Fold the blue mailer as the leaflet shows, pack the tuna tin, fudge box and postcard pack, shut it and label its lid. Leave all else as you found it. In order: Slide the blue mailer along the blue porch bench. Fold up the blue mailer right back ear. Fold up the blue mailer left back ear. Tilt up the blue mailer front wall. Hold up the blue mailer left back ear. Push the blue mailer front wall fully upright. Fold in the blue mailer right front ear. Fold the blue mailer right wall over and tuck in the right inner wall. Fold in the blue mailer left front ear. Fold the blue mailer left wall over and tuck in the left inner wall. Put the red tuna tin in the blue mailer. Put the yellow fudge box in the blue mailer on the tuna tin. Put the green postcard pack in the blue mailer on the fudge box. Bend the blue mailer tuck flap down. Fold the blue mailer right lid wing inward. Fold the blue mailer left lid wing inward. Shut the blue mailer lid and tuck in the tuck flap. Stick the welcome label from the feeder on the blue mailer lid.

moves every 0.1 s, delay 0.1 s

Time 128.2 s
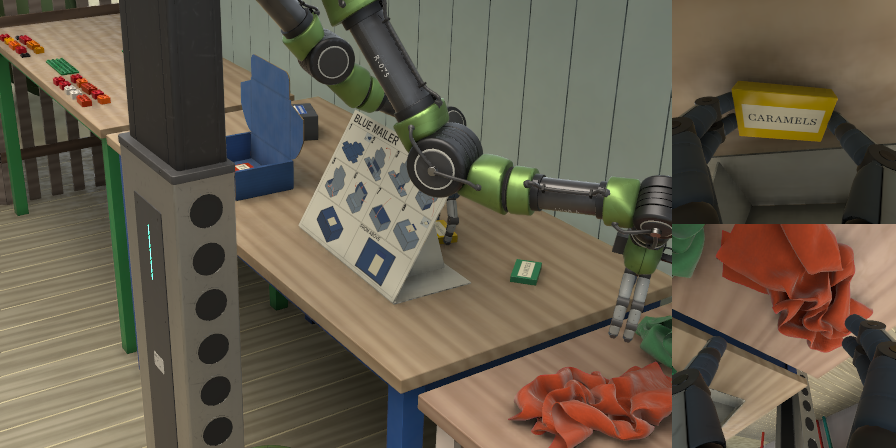C525 R622709610487599505470500405117t500432646i512566647m488567646e546649629 L563747771488599497527500404084t500550645i512449646m488449646e496644765

hold
hold
L498501500t500490500i500509501m500507501
L498502500t500492500i500507500m500506500
L498502500t500493500m500505500
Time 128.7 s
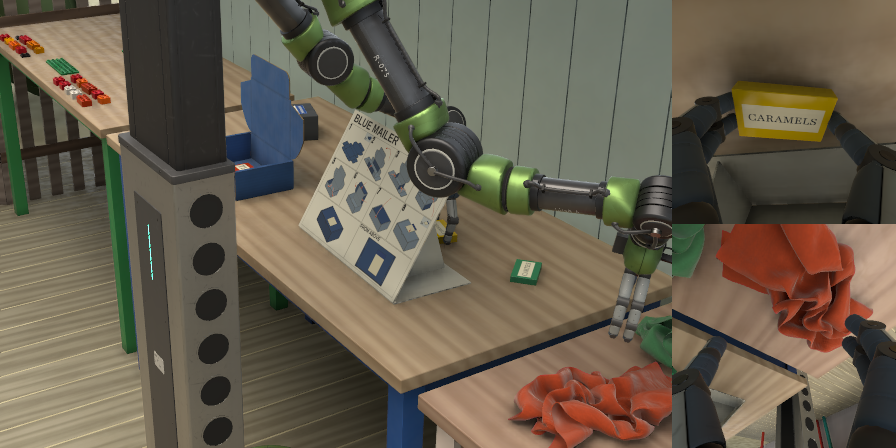C525 R622709610487599505470500405117t500432646i512566647m488567646e546649629 L563747771488599497527500404084t500550645i512449646m488449647e497644765

Lt500494500i500506500
Lt500495501i500505501m500504501
hold
hold
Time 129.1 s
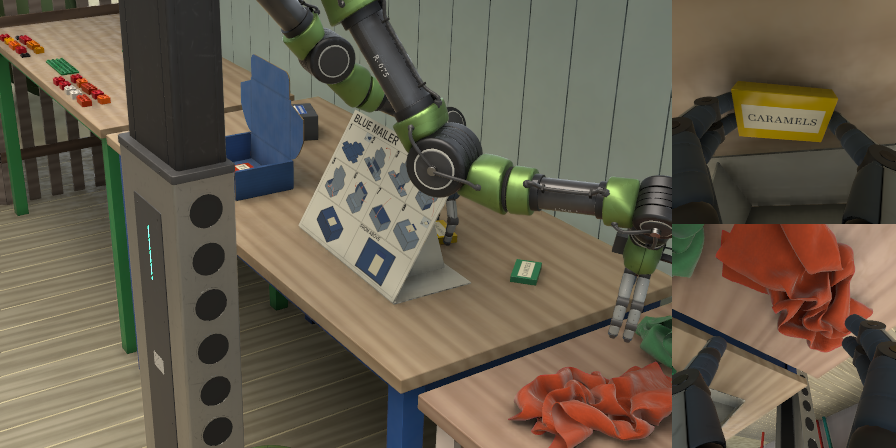C525 R622709610487599505470500405117t500432646i512566647m488567646e546649629 L563747771488599497527500404085t500550646i512448646m488448647e497644765

Lt500495500m500504500
R498500506 Lt500492500i500508501m500507500
R496501516 L498500500t500488499i500511500m500510500
R493504534500500499500 Lt500487499
R490507554 L498499500i500512500m500510500
R487509569499500498500 L498490502499500500500t500488500
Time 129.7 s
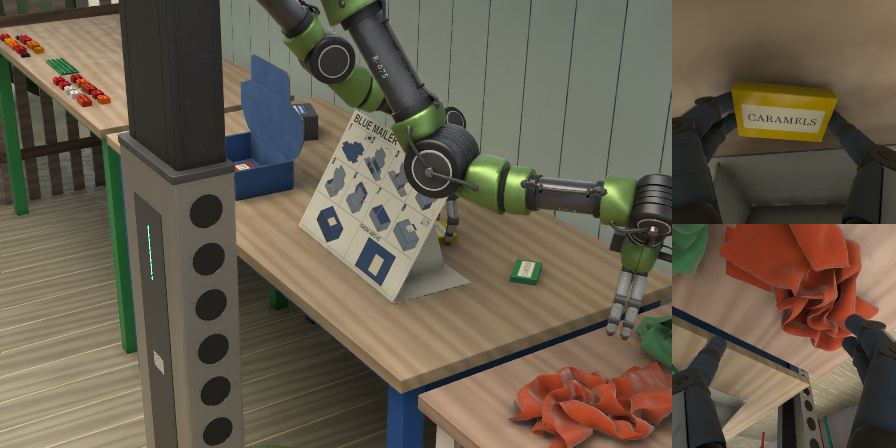C525 R621710616487599505470501405117t500432646i512566647m488567646e543652634 L563747771488599497527501404084t500549645i512449646m488449647e497644765

R485510578 L497475504
R485510580499501498500 L496460515503502497500
R485511580500501498500 L492450532509506491500
R485511580 L488449549516511485500
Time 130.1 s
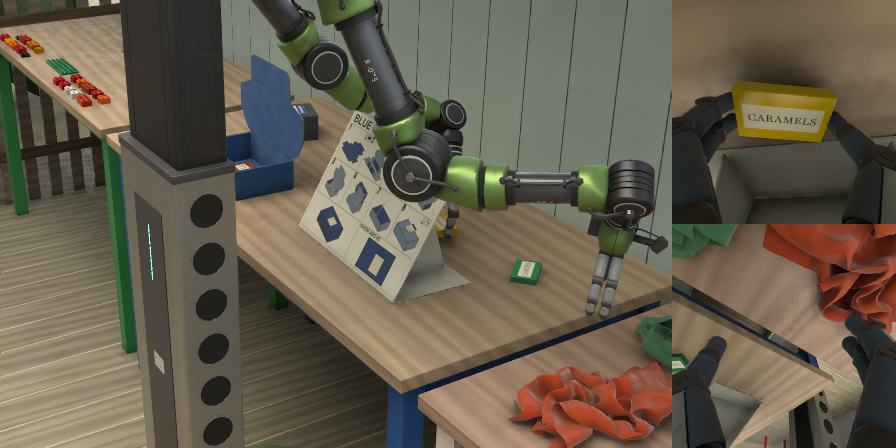C525 R617713641489599503470499405117t500432646i512566647m488567646e533658644 L563739774490599498526501403083t500549645i512449646m488449647e488650763

R485511580500500498500 L485452562521516480500
R485511581500500498500 L482455567525519479500
R485511581 L479454568526522479500
R485511581500500498500 L475452565527523482500
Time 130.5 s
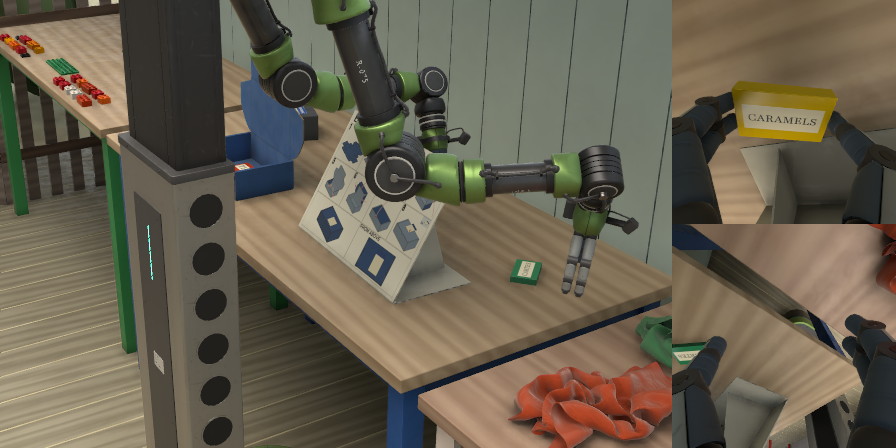C525 R613717667491600502470499405117t500432646i512566647m488567646e525661651 L559724794513597521511519403083t500549645i512449646m488449647e471658760

R485511580500501498500 L470449561527525484500
R486511580500501497500 L465446555528525487500
R486511580 L459444548528527490500
R486511579 L453443540528528493500
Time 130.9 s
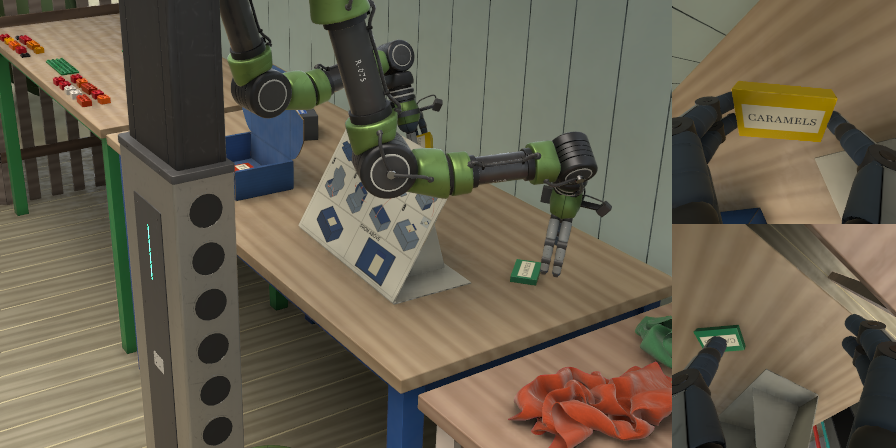C525 R609721693493600501469499405117t500432646i512566647m488567646e523661657 L550707814539583541491547412083t500549645i512449646m488449647e458662756

R486511579500500498500 L447443533527529496500
R487509570 L441444525526529498500
R489507556 L436447518525530501500
R493504536501500499500 L432451510525531504500
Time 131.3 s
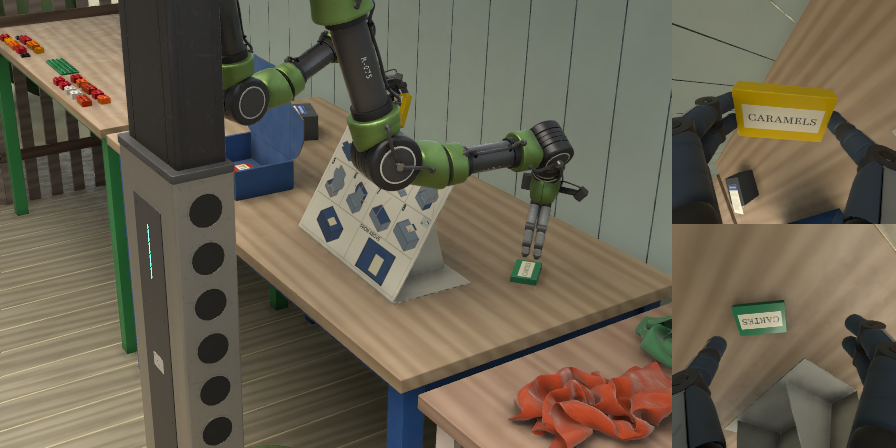C525 R605725718494600501469499405117t500432646i512566647m488566646e525660663 L534688825558567547469571437083t500549645i512449646m488449647e447663750

R496502518 L428456504524531507500
L425463498523531510500
L423470494521531513500
L423479491519532515500
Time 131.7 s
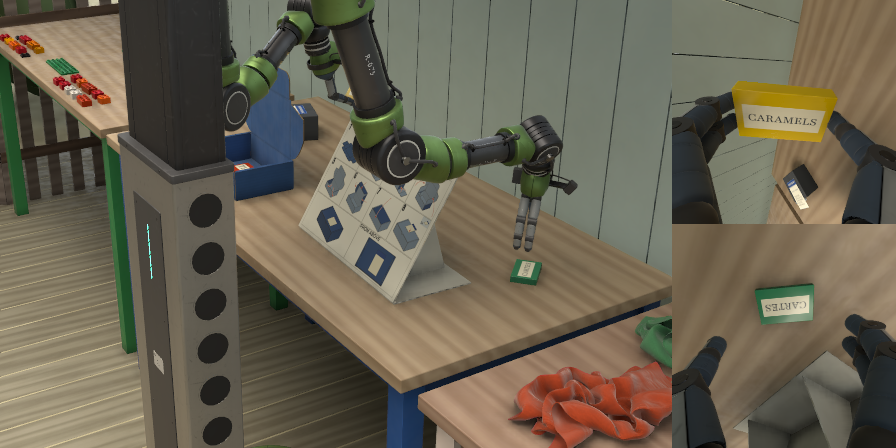C525 R603726725495600501469500405117t500432646i512566647m488567646e526659665 L508673827570559540445580477083t500549645i512449646m488449647e440664741

L423488491517532517500
L424498492516532519500
L425507495515532520500
L427516499514532522500
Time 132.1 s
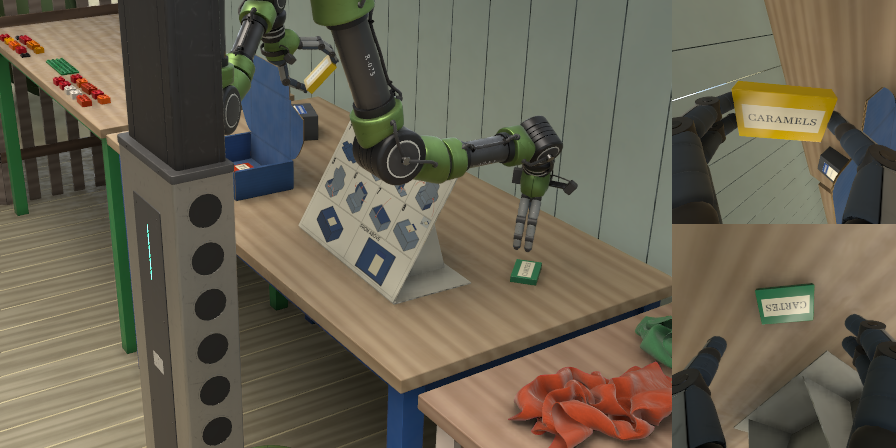C525 R603726725495600501469500405117t500432646i512566647m488567646e526659665 L486670824570565528430571510083t500549645i512449646m488449647e440663733

L430525504512531523500
L435535511511531525500
L440545519510530526500
L448552528509530527500
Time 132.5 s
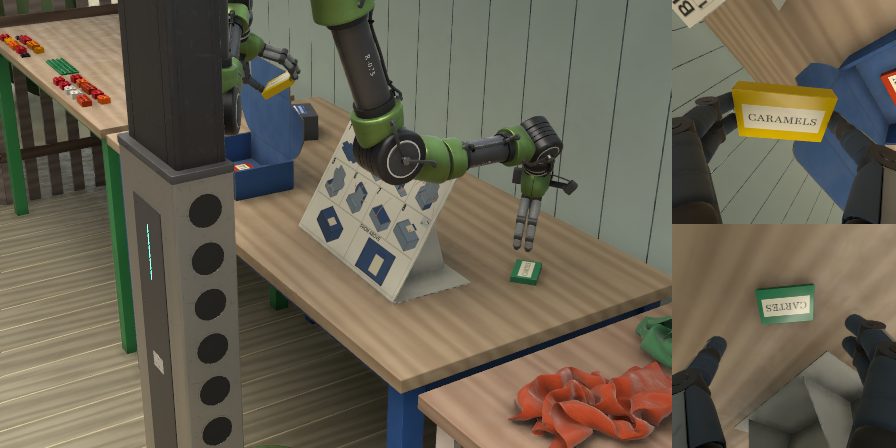C525 R603726725495600502469500405117t500432646i512566647m488567646e526659665 L464679825559579515425548545083t500549645i512449646m488449647e443663731

L455558536508528527500
L464561543507526526500
L473564549506524524500
L481564553505522523500
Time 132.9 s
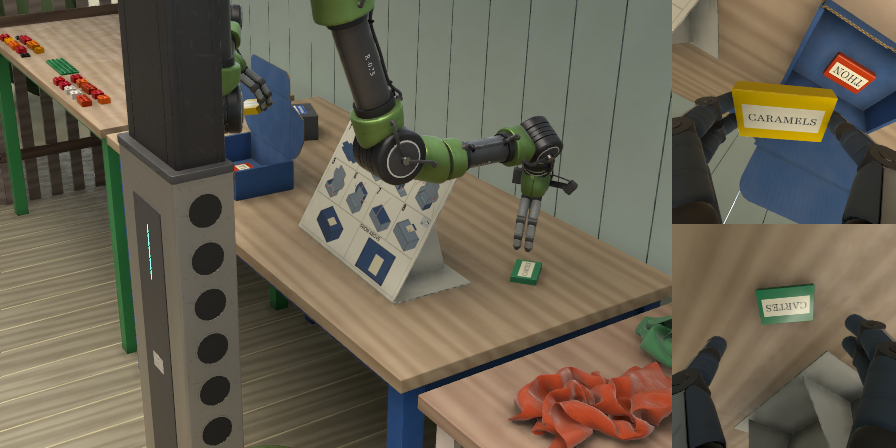C525 R603726725495600502469500405117t500432646i512566647m488567646e526659665 L448700839535594506435520573083t500549645i512449646m488449647e443663738

L489563555505519521500
L494555550505516518500
L498544540504512514500
L500529527503508509500
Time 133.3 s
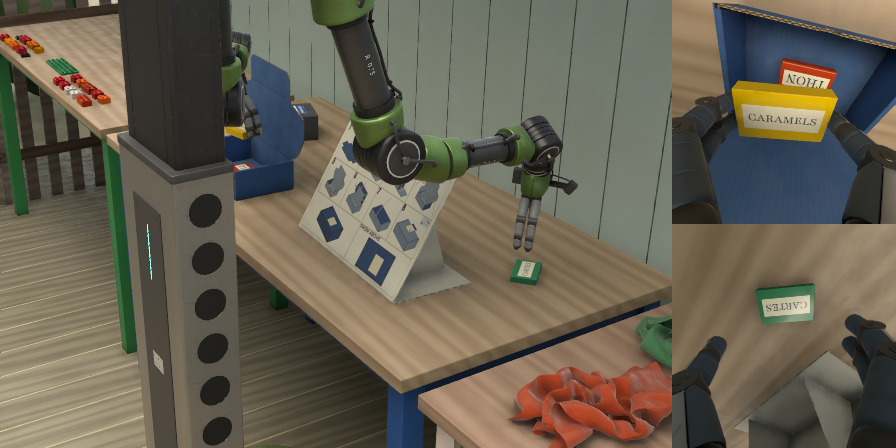C525 R603726725495600501469500405117t500432646i512566647m488567646e526659665 L444717854517598505446505584083t500549645i512449646m488449647e443663751

hold
L501506506501502502500
hold
hold
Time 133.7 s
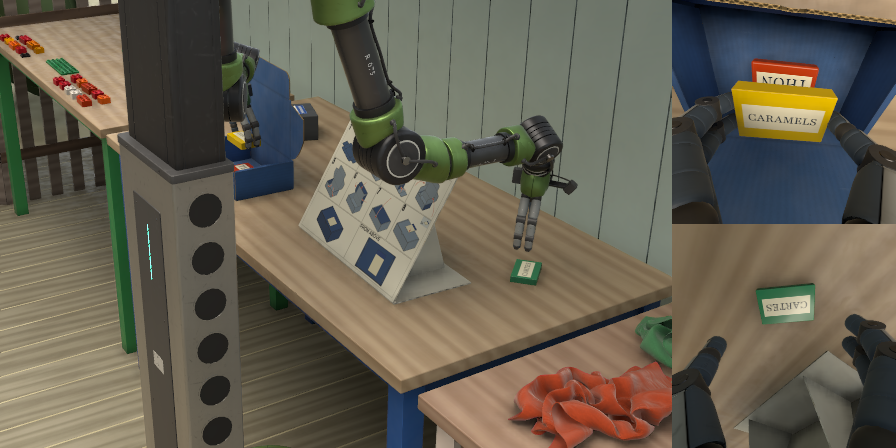C525 R603726725495600501469500405117t500432646i512566647m488567646e526659665 L444723859511599506451500587083t500549645i512449646m488449647e443663754

L500499499
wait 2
R500500499 L500499498
R501500498 L501499498
hold
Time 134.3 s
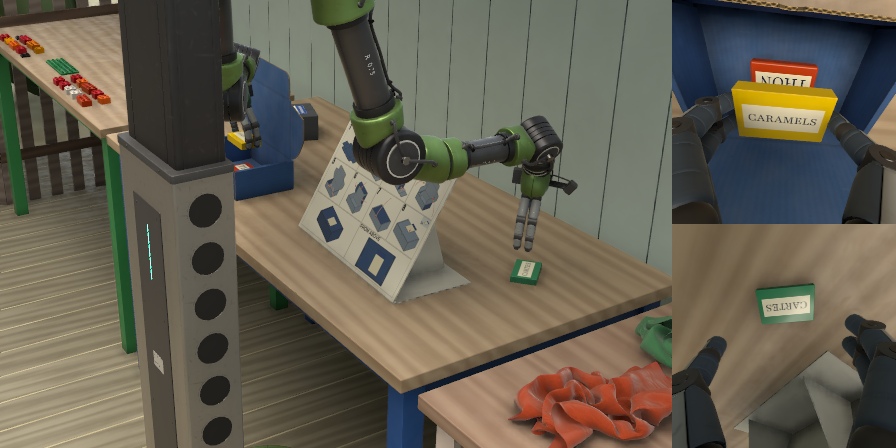C525 R604726725495600501469500405117t500432646i512566647m488567646e526659665 L444723859511599506451500587083t500549645i512449646m488449647e443663754

hold
hold
hold
R499505498 L499506499
R499510498 L499514499
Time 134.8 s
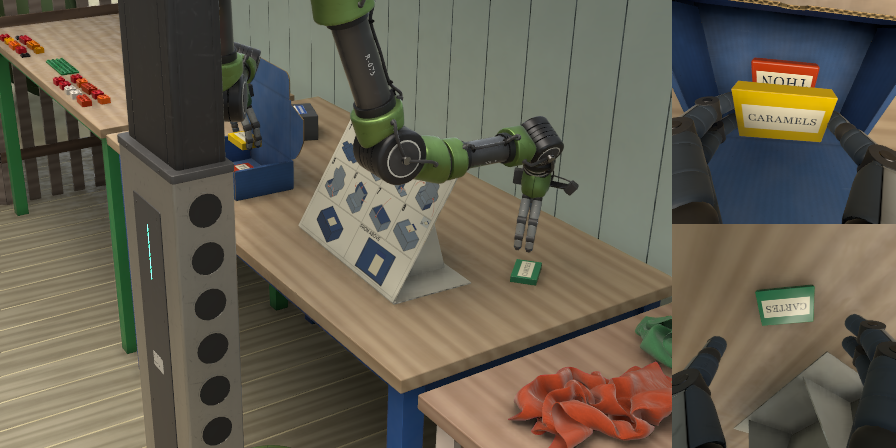C525 R604727725495600501469500405117t500432646i512566647m488567646e526659665 L445724859511599506451500587083t500549645i512449646m488449647e443663754

R500516497 L499529499
R500519497 L500540499
R501519497 L500540498
R500518497 L500533498
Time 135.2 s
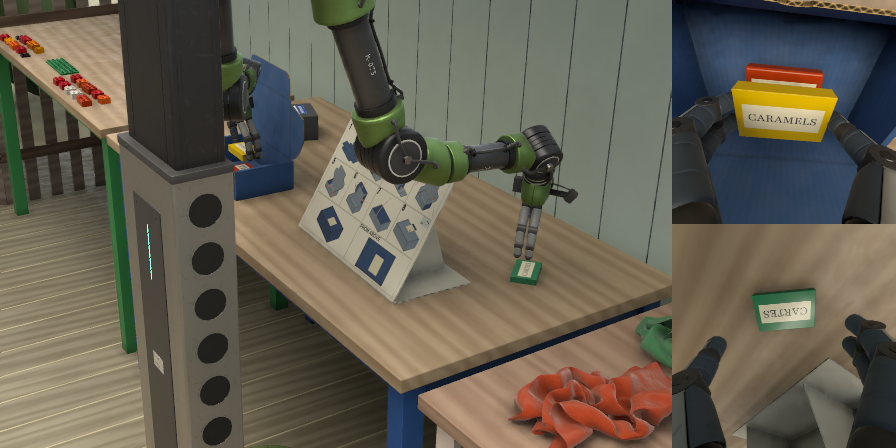C525 R604732724495600501469500405117t500432646i512566647m488567646e527659665 L445734859511599506451501587083t500549645i512449646m488449647e443663755

R500512498 L499523499
L499515499
L499508499
hold
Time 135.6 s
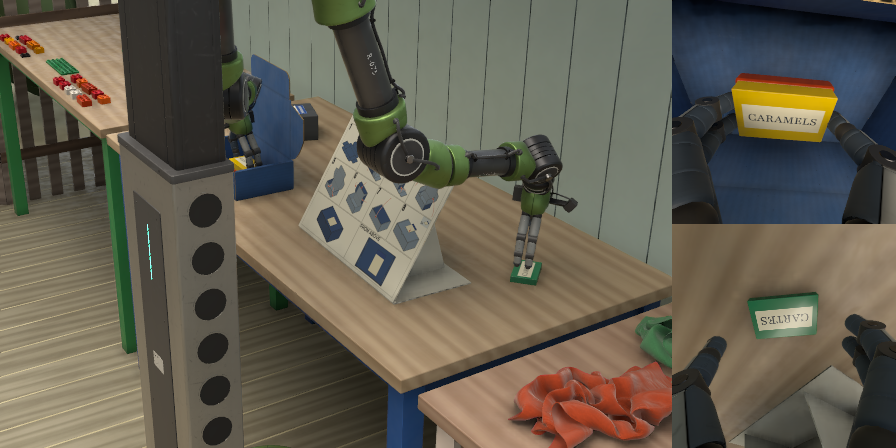C525 R604735724495600501469500405117t500432646i512566647m488567646e528659666 L445741859511599506451500587083t500549645i512449646m488449647e443663756

hold
hold
R499506499t500503500i500496500m500495500 Lt500491500i500508500m500507500
R500514499t500504500i500495500m500494500 L500498499t500497500i500503500m500502500
R500521499t500504500i500495500 L500496499t500501500i500499500m500499500
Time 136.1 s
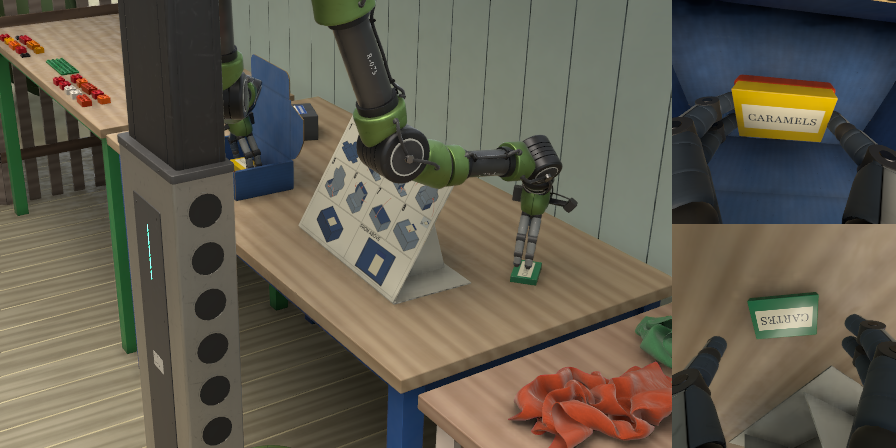C525 R604736724495600501469500405113t500434646i512564647m488564646e528659666 L445741859511599506451500587084t500549645i512449646m488449647e443663757

R500524499t500504500i500495500m500495500 L500490499t500502500i500498500m500498500
R500522499t500504500i500495500m500494500 L499469499t500503500i500497500m500497500
R499518499t500504500i500495500m500494500 L501446497t500504500i500496500m500496500
R499514499t500504500i500495500m500494500 L507433486t500513500i500489500m500489500
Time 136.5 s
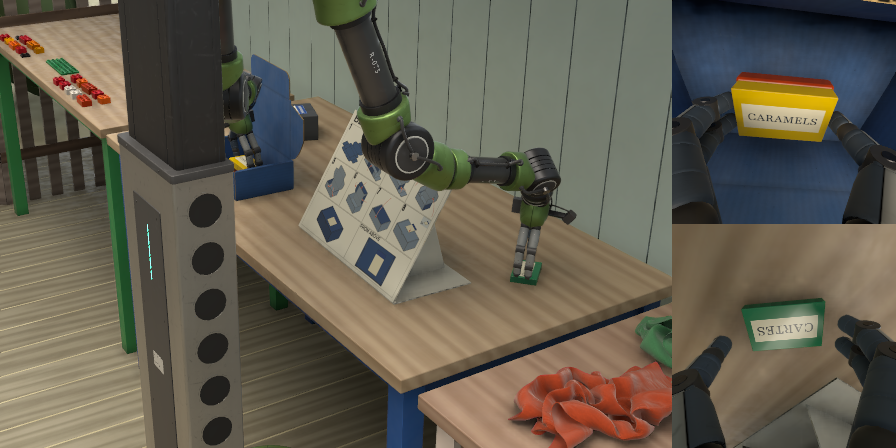C525 R604743724495600501469500405101t500439646i512558647m488557646e531658667 L445736859511599506451500587090t500553645i512446646m488446647e443663755

R499511498t500504499i500495500m500494500 L516433472t500511500i500491500m500492500
Rt500504499i500495500m500494500 L525440458
Rt500504500i500495500m500494500 L532445450i500499500
R500500499t500506500i500495500m500494500 L535449445
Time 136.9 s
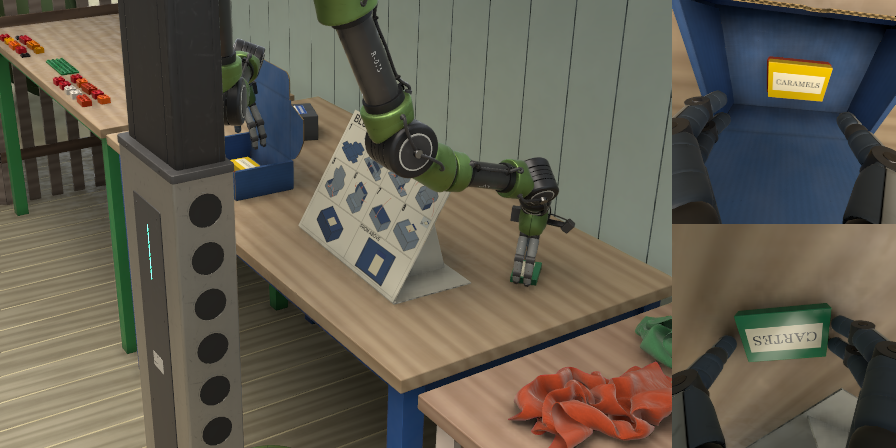C525 R604747724495600501469500405090t500444645i512552647m488550646e532657668 L450715850511599507451500587109t500564645i512437646m488438647e443664744

Rt500506500i500495500m500494500 L536450444
Rt500505500i500495500m500494500 L535451443
Rt500499500i500495500m500499500 L535451444
Rt500499500i500495500 L535451443
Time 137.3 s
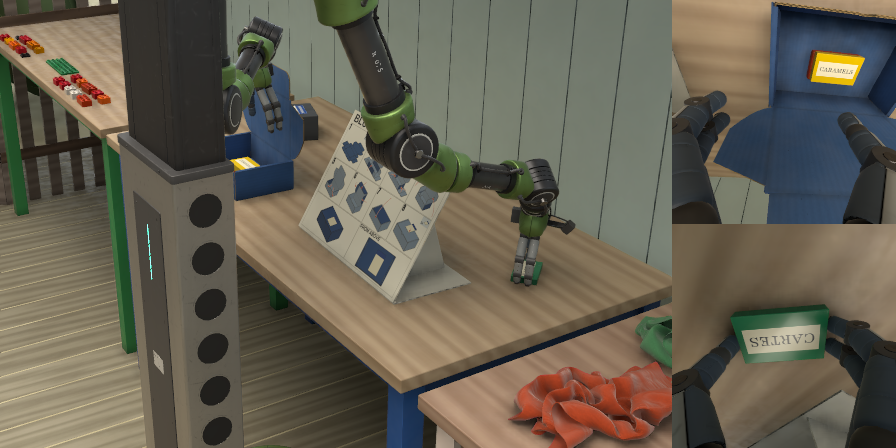C525 R604747723495600501469500405082t500448645i512548646m488547646e532657668 L463697830511599507451499587110t500564645i512437646m488438647e438663732

Rt500504500i500498500m500497500 L536451444
Rt500511500i500497500m500494500 L535451444
Rt500515500i500494500m500491500 L534453446
Ri500492500m500490500 L528461455
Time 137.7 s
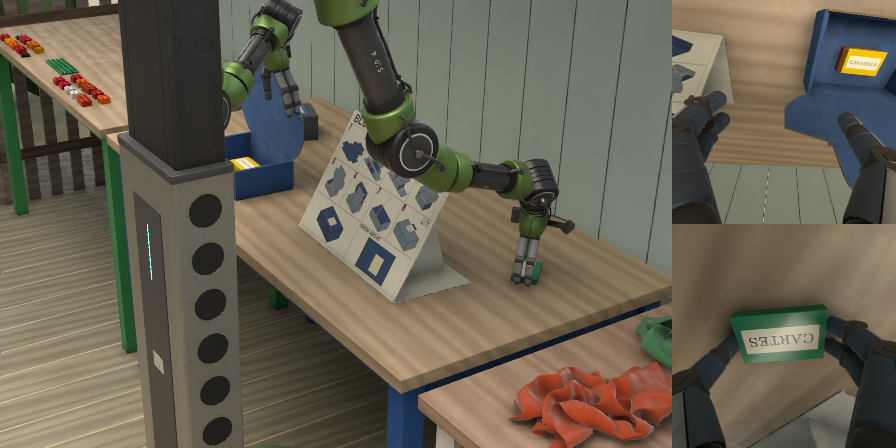C525 R604747723495600501469500405081t500449645i512547646m488547646e532657668 L473683815511599507451499587110t500564645i512437646m488438647e432662729

Rt500513500i500490500m500488500 L521471466
L512483480
hold
hold
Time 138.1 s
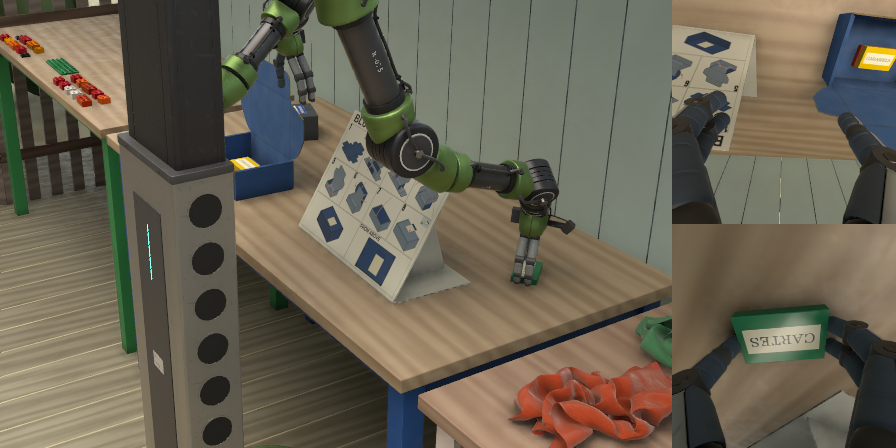C525 R604747723495600501469500405080t500450645i512547646m488547646e532657668 L480673804511599507451500587110t500564645i512437646m488438647e430662732

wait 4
L499500500
hold
hold
R500488498 L499500500t500491500i500509500m500508500
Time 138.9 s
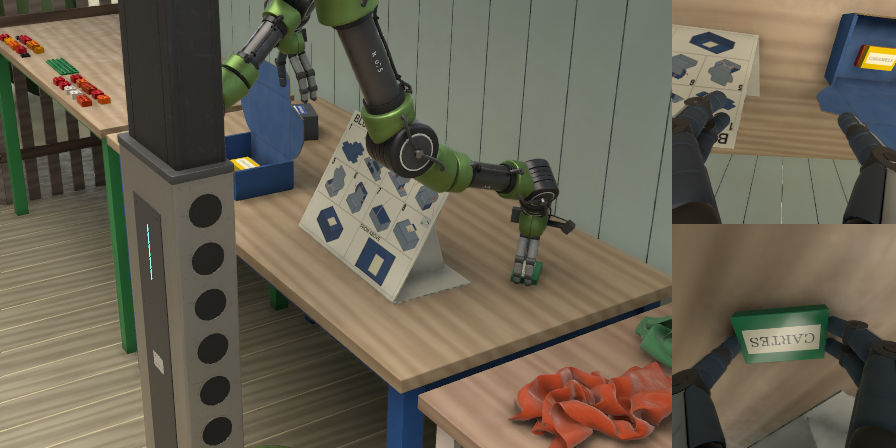C525 R604747723495600501469500405080t500449645i512547646m488546646e532657668 L480673804511599506451500587110t500564645i512437646m488438647e431662732

R500475495 Lt500487500i500513500m500512500
R496457483 Lt500487500i500512500m500512500
R490446469 Lt500487500i500512500m500512500
R479444454 Lt500487500i500513500m500512500
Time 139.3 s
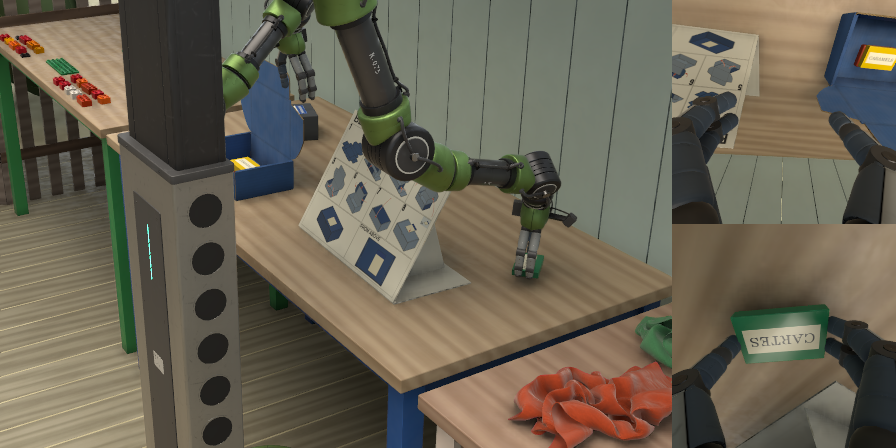C525 R603736720495600502469500405080t500449645i512547646m488546646e526660664 L480673804511599506451500587082t500550645i512451646m488451647e431662732

R471447443 Lt500487500i500512500m500512500
R465451437 Lt500488500i500512500m500512500
R464453435 Lt500488500i500512500m500512500
R463454435 Lt500499500i500501500m500501500
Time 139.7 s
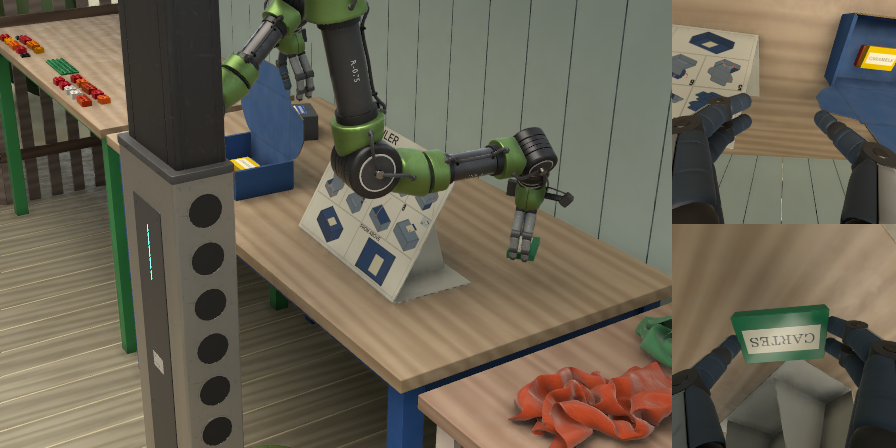C525 R595722703496600502469501405080t500450645i512547646m488546646e509663654 L480673804511599506451500587056t500536645i512464646m488463647e431662732

R463454436 Lt500495499i500504499m500504499
R463454436 Lt500497500i500505500m500505500
R463454435 Lt500495500i500504500m500504500
R463455435 Lt500498501
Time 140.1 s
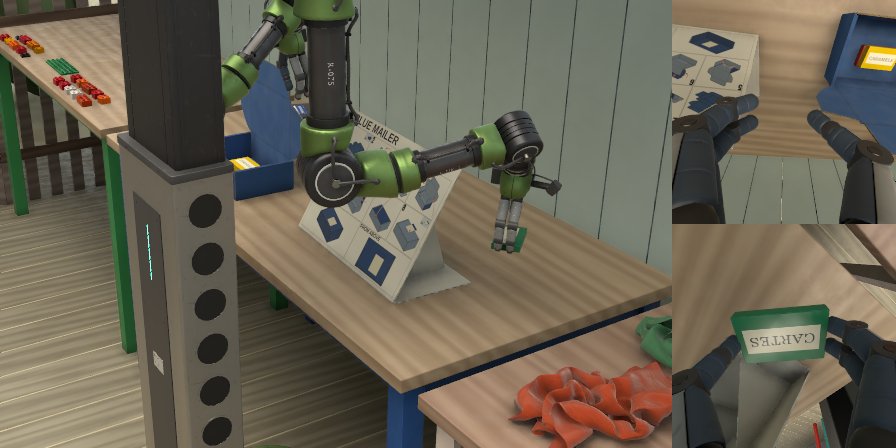C525 R584707683496600502469501405080t500450645i512547646m488546646e495663650 L480673804511599506451500587044t500530645i512469646m488469646e431662732

R464456438 Lt500498500i500501500m500501500
R470464449 Lt500494498i500505499m500505499
R478473462 Lt500498500i500501500m500501500
R487485478 Lt500502500i500501500m500501500
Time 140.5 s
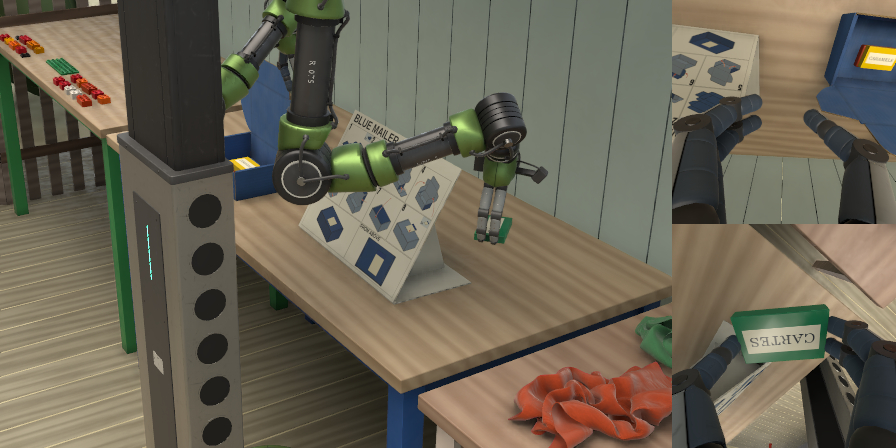C525 R573693664496600502469501405080t500450645i512547646m488546646e487663653 L480673804511599506451500587037t500526644i512472646m488472646e431662732

R494493489 Li500499501
hold
hold
hold
